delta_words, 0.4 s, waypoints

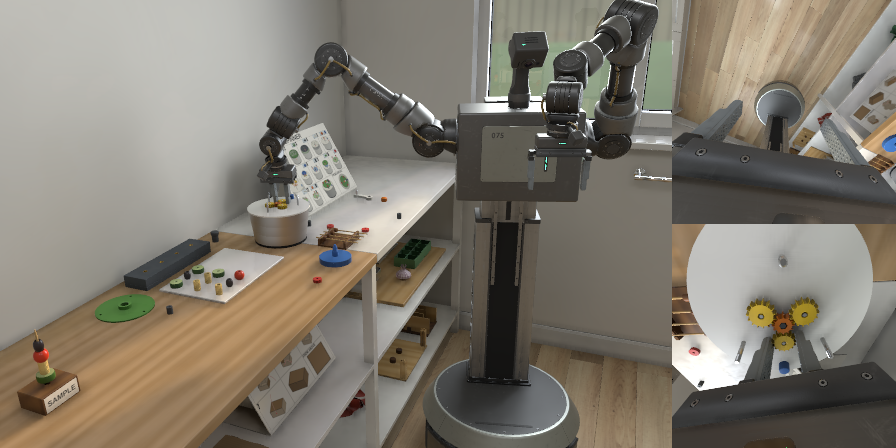R -204 614 1925, 5 98 20, -97 0 24, 31. L 516 443 1422, 0 100 0, -99 0 17, 110. Base. Camera 743, -1 34 94, 100 4 0

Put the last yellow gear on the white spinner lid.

R down 2 open 11 L right 0 B500500500
